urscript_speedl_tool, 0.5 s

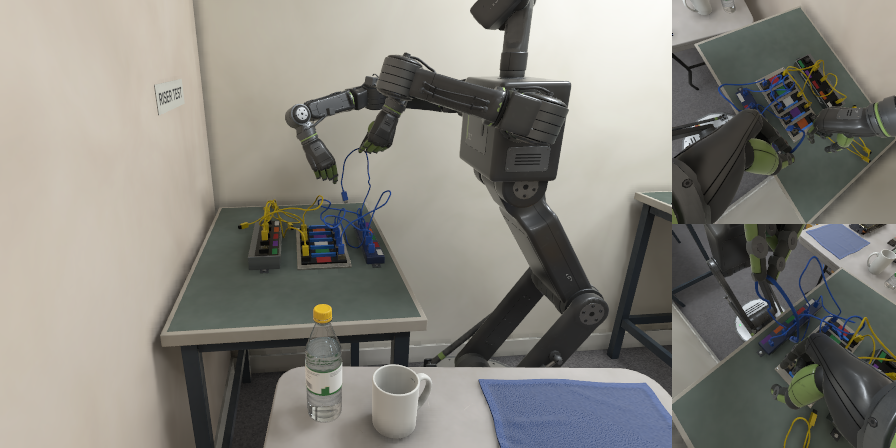R -20 376 1441, 19 86 48, 48 34 -81, 15, tips 15 26 124, 15 69 126, 6 43 75, -10 40 66, -21 39 60. L 80 275 1391, -45 68 58, 18 -56 81, 0, tips 15 -37 125, 17 -51 126, 6 -45 63, -10 -43 56, -22 -42 51. Base. Camera 553, 0 35 94, 100 1 0

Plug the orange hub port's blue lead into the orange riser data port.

speedl(in_tool([0.000, 0.000, 0.000, 0.00, 0.00, 0.00]), a=5) # right
rq_move(212) # right
set_thumb([0.000, 0.000, 0.000]) # right
set_index([0.000, 0.000, 0.000]) # right
set_middle([0.000, 0.000, 0.000]) # right
set_ring([0.000, 0.000, 0.000]) # right
set_little([0.000, 0.000, 0.000]) # right
speedl(in_tool([-0.017, 0.026, 0.026, -0.11, -0.15, 0.21]), a=5) # left
rq_move(255) # left
set_thumb([0.000, 0.000, 0.000]) # left
set_index([0.000, 0.000, 0.000]) # left
set_middle([0.000, 0.000, 0.000]) # left
set_ring([0.000, 0.000, 0.000]) # left
set_little([0.000, 0.000, 0.000]) # left
set_base([0.000, 0.000, 0.000])
